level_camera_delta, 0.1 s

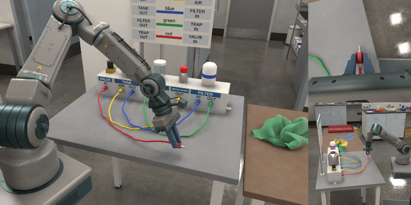R 83 554 757, 38 91 -20, -46 0 -89, 16. Base. Camera 1450, 0 46 89, 100 -1 0

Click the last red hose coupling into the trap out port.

R494481521500483500484 B500500500
